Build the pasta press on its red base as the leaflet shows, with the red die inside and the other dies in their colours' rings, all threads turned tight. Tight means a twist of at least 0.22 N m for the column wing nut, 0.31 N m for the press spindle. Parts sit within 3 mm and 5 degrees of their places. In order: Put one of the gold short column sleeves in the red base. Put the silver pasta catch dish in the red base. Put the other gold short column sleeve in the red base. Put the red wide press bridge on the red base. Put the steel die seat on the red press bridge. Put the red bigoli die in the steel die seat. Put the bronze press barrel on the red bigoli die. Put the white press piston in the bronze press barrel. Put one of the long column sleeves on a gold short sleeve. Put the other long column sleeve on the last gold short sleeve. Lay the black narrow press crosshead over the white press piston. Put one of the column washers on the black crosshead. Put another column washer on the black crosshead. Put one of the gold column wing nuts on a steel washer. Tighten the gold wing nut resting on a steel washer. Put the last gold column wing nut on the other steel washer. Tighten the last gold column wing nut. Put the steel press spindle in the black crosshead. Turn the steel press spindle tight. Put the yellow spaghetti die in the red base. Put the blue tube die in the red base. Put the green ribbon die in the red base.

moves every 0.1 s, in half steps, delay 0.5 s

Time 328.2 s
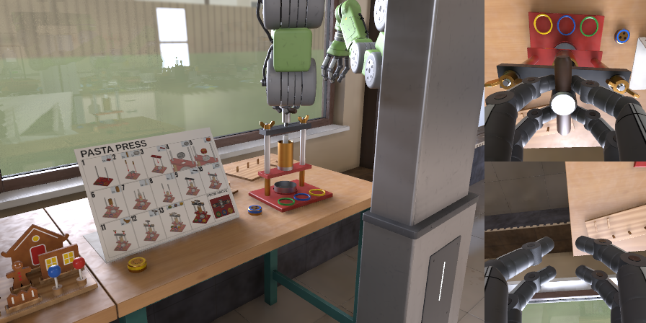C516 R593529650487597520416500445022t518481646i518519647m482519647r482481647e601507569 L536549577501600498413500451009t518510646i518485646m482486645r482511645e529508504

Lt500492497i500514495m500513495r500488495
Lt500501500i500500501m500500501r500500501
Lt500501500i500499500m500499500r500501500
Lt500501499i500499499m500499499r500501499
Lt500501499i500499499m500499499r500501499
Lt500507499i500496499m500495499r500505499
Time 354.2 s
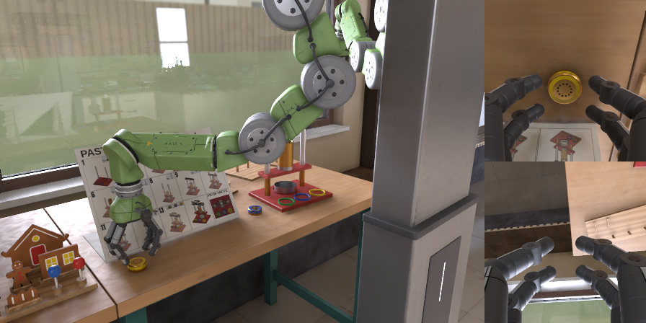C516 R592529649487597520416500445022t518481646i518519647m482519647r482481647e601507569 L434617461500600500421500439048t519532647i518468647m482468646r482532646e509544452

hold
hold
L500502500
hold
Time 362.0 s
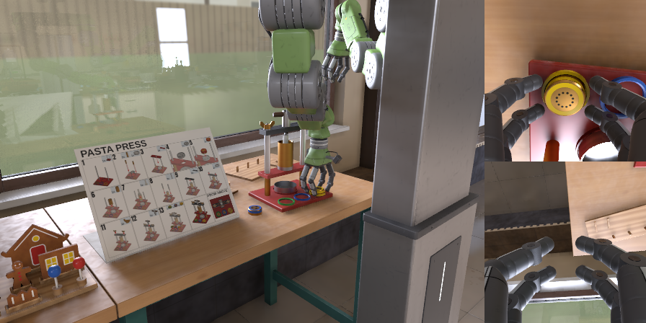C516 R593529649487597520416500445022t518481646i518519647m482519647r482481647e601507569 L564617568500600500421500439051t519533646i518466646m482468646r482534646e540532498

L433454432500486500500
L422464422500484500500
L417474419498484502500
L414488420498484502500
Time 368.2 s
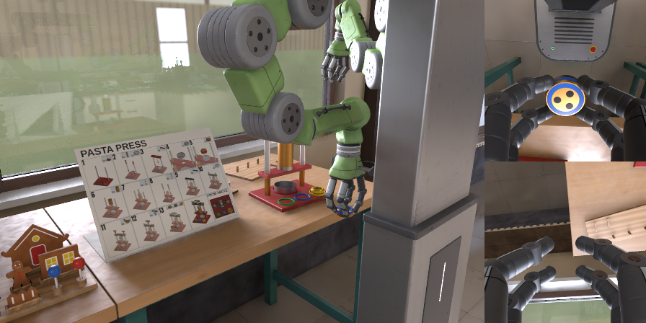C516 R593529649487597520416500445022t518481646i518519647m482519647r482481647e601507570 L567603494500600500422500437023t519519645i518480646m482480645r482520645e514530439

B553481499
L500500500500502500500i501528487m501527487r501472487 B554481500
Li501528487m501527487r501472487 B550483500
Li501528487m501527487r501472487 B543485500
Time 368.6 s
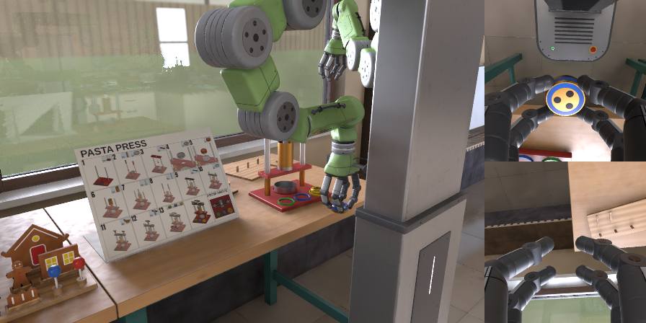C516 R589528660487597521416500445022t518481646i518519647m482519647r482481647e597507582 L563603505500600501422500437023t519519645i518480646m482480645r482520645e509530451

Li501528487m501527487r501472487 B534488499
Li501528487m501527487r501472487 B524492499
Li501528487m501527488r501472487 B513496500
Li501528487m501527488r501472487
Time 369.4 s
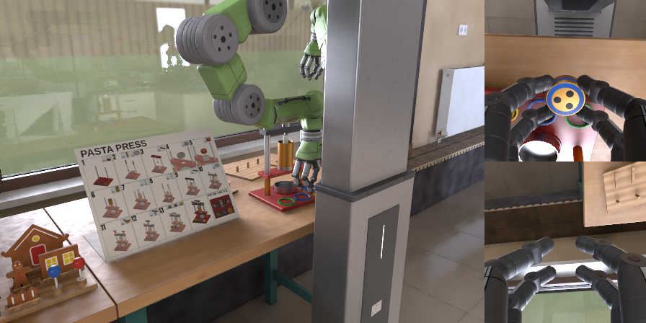C516 R577530695487597520416500446022t518481646i518519647m482519647r482481647e586507614 L551603539501600500421500438023t519519645i518480646m482480645r482520645e497530484

Li501528487m502527488r501472487
Li502528487m502527488r502472487
Li502528487m502527487r502472487
Li502528487m502527487r502472487
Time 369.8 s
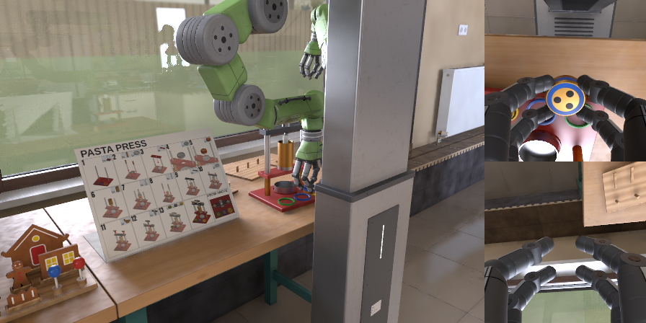C516 R578529693487597521416500446022t518481646i518519647m482519647r482481647e586507614 L552603538500600500421500438023t519519645i518480646m482480645r482520645e498530484

Li502528487m502527488r502472487
L500500502i502528487m502527488r502472487
Re500498502 L496504524i502528487m502527488r502472487e515516509
L492510545t498481492i502528487m502527488r502472487
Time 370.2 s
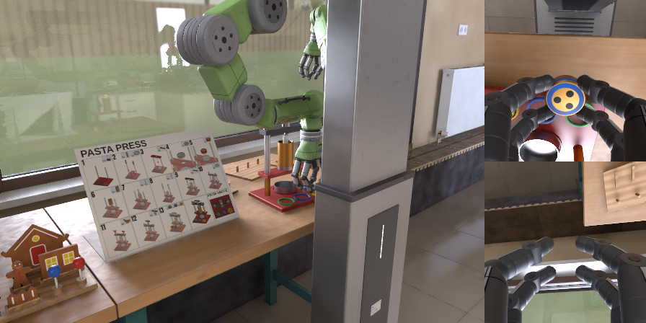C516 R577529695487597520416500446022t518481646i518519647m482519647r482481647e586507614 L551603539500600500421500438023t519519645i518480646m482480645r482520645e498530484

L491516565i502528487m502527488r502472487
L492518570i502528487m502528488r502472487
L494518560i502528487m502528487r502472487
L493518541502502500500i502528487m502528487r502472487
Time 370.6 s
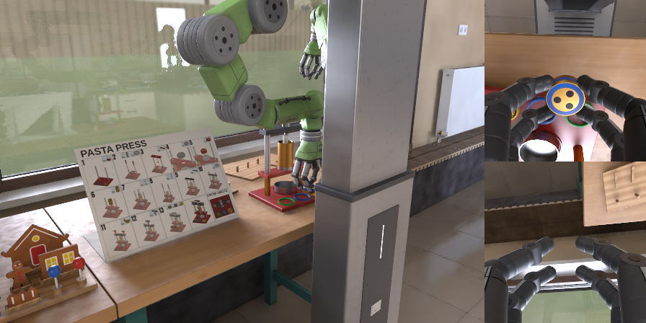C516 R577529694487597520416500446022t518481646i518519647m482519647r482481647e586507614 L551604540500600500421500438023t519519645i518480646m482480645r482520645e499531485

L494524523i502528487m502528487r502472487
L494526511i502528487m502528487r502472487
L499516504i502528487m502528487r502472487
Li502528487m502528487r502472487
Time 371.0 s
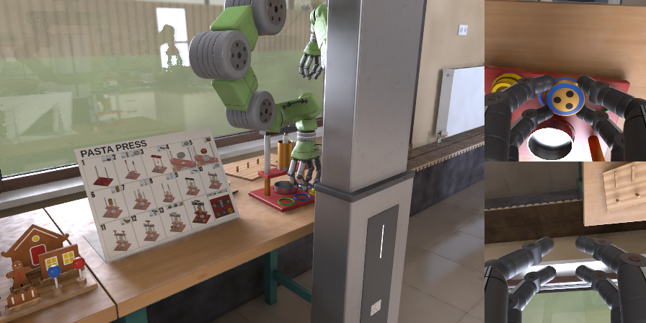C516 R577529694487597520416500446022t518481646i518519647m482519647r482481647e586507614 L550608554501600499421500438023t519519645i518480646m482480646r482520645e506535491

Li502528487m502528487r502472487
L499498496i502528487m502528487r502472487
L499500496i502528487m502528487r502472487
L500508498i502528487m502528487r502472487
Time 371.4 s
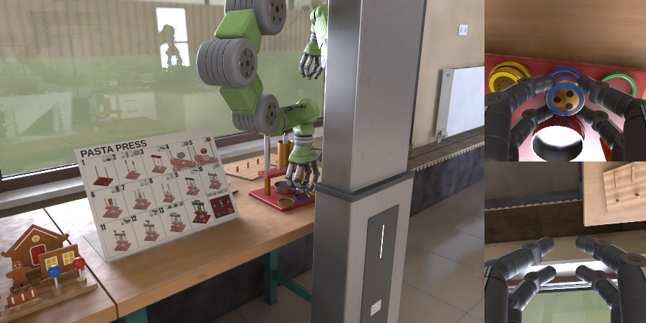C516 R577529694487597520416500446022t518481646i518519647m482519647r482481647e586507614 L549612558500600500421500439023t519519645i518480646m482480646r482520645e508538494

L500514498i502528487m502528487r502472487
L500518498i502528487m502528487r502472487
L500514498i502528487m502528487r502472487
L500508498502500500500i502528487m502528487r502472487
Li502528487m502528487r502472487
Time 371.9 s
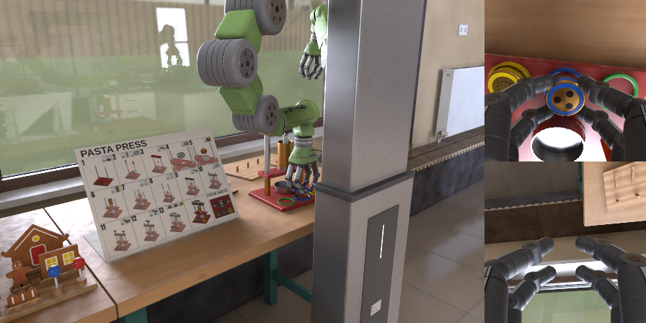C516 R577529694487597520416500446022t518481646i518519647m482519647r482481647e586507614 L549613558501600500421501439023t519519645i518480646m482480646r482520645e508538494

Li502528487m502528487r502472487
Li502528487m502528487r502472487
Lt499487495i501519493m501519493r501481493
Lt500497499i500505499m500505499r500495499
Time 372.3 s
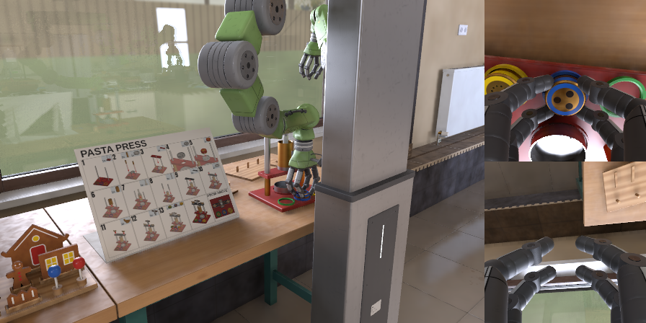C516 R577529694487597520416500446022t518481646i518519647m482519647r482481647e586507614 L549616558500600500421501439023t519519645i518480646m482480646r482520645e508539494

Lt500501500i500499500m500499500r500501500
Lt500501500i500499500m500499500r500501500
Lt500502500i500498500m500499500r500501500
Lt500502500i500498500m500498500r500502500
Lt500507500i500492500m500493500r500507500
Lt499510500i500489500m500489500r500511500
Lt499508500i500490500m500489500r500510500
Li500495500m500494500r500504500
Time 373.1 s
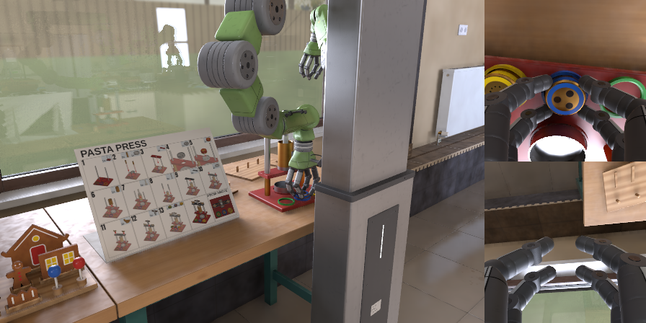C516 R577529694487597520416500446022t518481646i518519647m482519647r482481647e586507614 L549616558500600501421501439027t519522646i518478646m482478646r482523646e508539494

L500492498i500499500m500499500
L500470498t500500501r500499501
L498446498
L495422493
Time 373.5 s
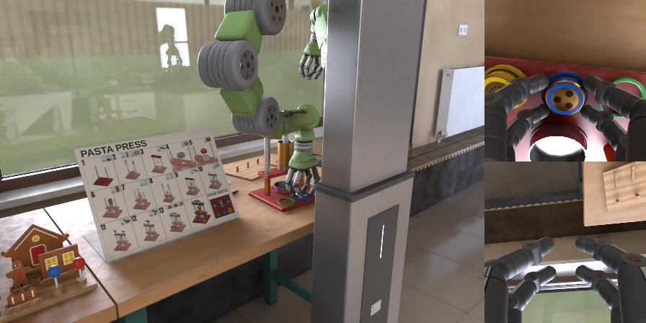C516 R577529694487597520416500446022t518481646i518519647m482519647r482481647e586507614 L549616558500600501421501439044t519530646i518470646m482470646r482530646e508539494

L488410486e490478486
L478410474500500502500e484488475
L463422457
L444444436
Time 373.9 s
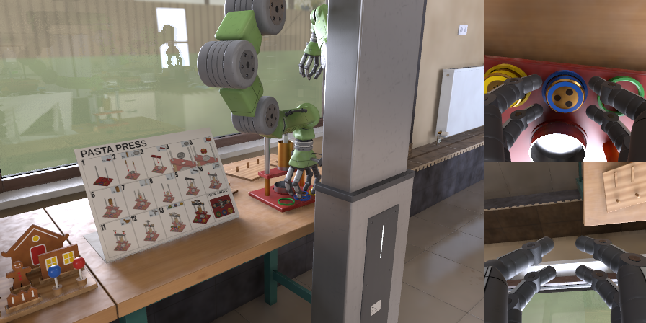C516 R577529694487597520416500446022t518481646i518519647m482519647r482481647e586507614 L549612558500600501421501439049t518532646i518467646m482467646r482532646e507537493

L430466421
R499498496 L421490415
L417504425500500502500
L414508447
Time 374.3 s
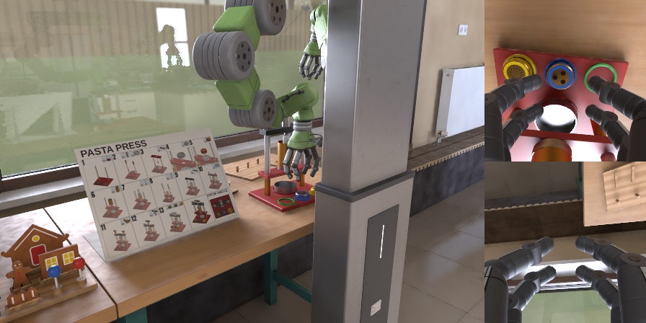C516 R577529694487597520416500446022t518481646i518519647m482519647r482481647e586507614 L546595555500600502421501439048t518532647i518468646m482467646r482532647e503533487

L412506479
L408500519
L406494553
L409490580
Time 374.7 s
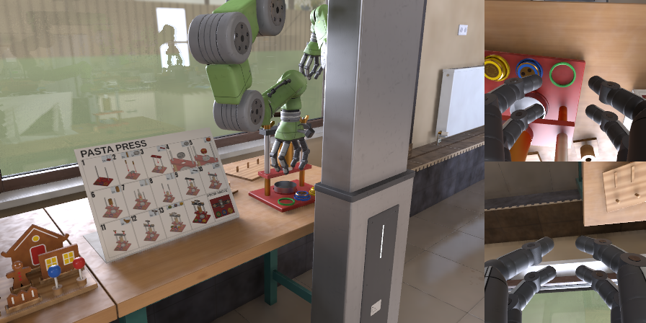C516 R577529694487597520416500446022t518481646i518519647m482519647r482481647e586507614 L532589540500600502421501439048t518532647i518468646m482467646r482532647e495535469

L416486597
L425484605
L433484608
L437484609
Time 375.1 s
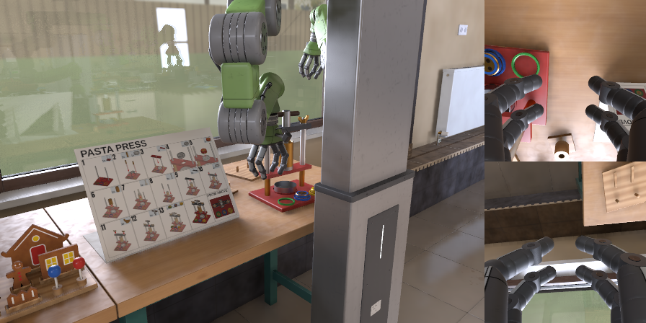C516 R577529694487597520416500446022t518481646i518519647m482519647r482481647e586507614 L514589539500600502421501439048t518532647i518468646m482467646r482532647e506538464

L438482615
L441484620
L445488622
L450492623
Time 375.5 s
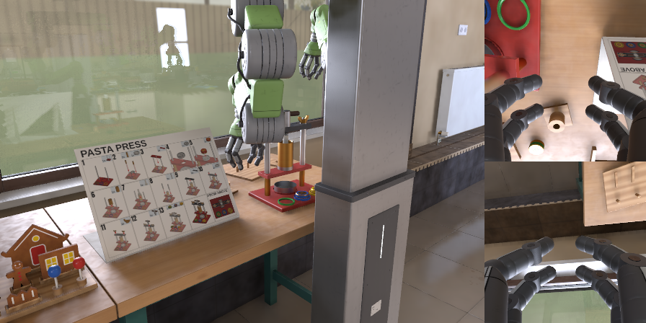C516 R577529694487597520416500446022t518481646i518519647m482519647r482481647e586507614 L498587559500600501421500439048t518532647i518468646m482467646r482532647e510541487

L459498621
L472508607
L483528588
L490558569
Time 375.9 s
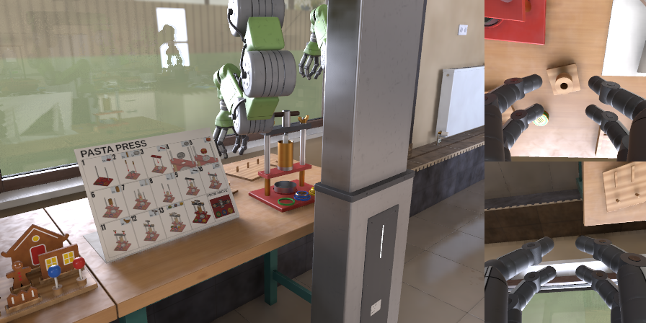C516 R577529694487597521416500446022t518481646i518519647m482519647r482481647e586507614 L486584582500600500421500439048t518532647i518468646m482467646r482532647e504539513

L493584554502500500500
L494596534
L497594518
L499576506
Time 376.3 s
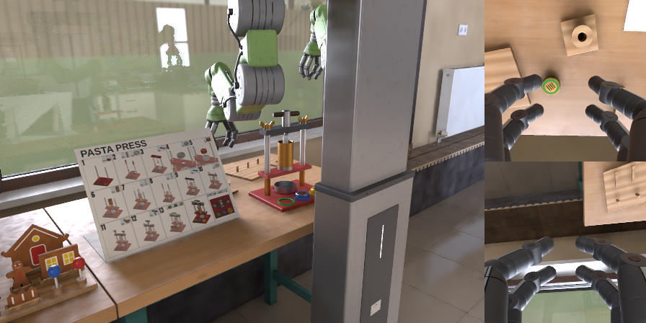C516 R577529694487597520416500446022t518481646i518519647m482519647r482481647e586507614 L479585606500600500421500439048t518532647i518468646m482467646r482532647e498535534

L498550500
L498524498
Le499520504
Le499516504
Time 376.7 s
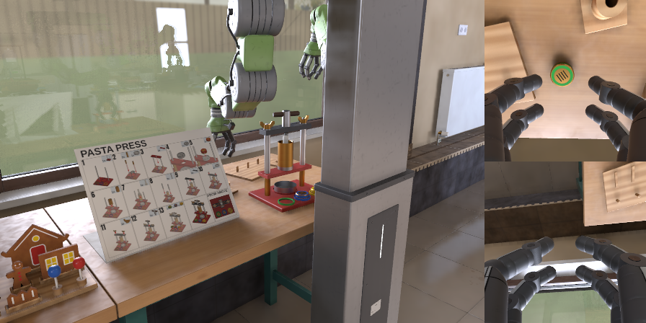C516 R577529694487597520416500446022t518481646i518519647m482519647r482481647e586507614 L477602616500600499421500439048t518532647i518468646m482467646r482532647e496538541

hold
Le497510506
Le497508506
Le497508506
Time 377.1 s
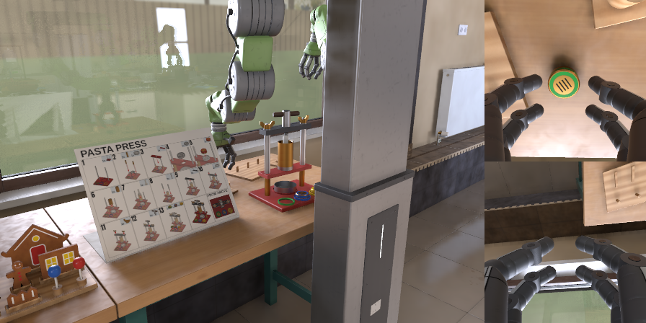C516 R577529694487597520416500446022t518481646i518519647m482519647r482481647e586507614 L477611617500600500421500439048t518532647i518468646m482467646r482532647e496540542

L500504498
L500524498498500500500
L502540498498498500500
L502542498
